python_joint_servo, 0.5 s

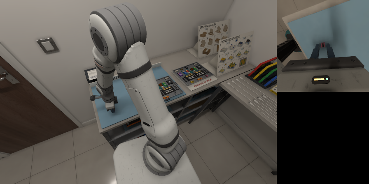R joints -28 26 131 0 24 -59, 406 181 39, 0 0 -100, 100 -6 0, 24. Torso joints 492. Base. Head -17 52. Camera -4 128 697, 59 -18 -78, -29 -96 0
arm.servo_j([-0.483, 0.448, 2.278, -0.001, 0.421, -1.023])
arm.gripper.move(0.024)
torso.move(0.492)
base.move(0.000, 0.000, 0.000)
head.move(-0.299, 0.899)

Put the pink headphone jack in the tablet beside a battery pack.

arm.servo_j([-0.478, 0.472, 2.283, 0.004, 0.391, -1.032])
